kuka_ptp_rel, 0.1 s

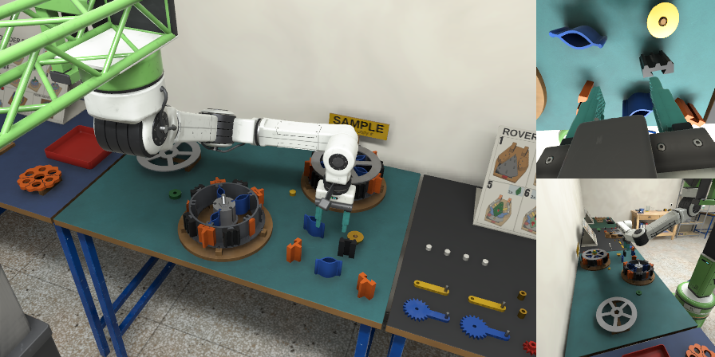R joints -8 59 87 93 -60 -94 -91, 660 -320 109, -1 1 -100, 15 -99 -1, 59. Torso joints 538. Base. Camera -287 -543 984, 73 32 -60, 40 -92 0

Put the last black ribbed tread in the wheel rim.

PTP_REL {A1 1.65, A2 -0.50, A3 -0.60, A4 -2.82, A5 0.24, A6 1.25, A7 0.32}
SET_torso({t1 1.6})
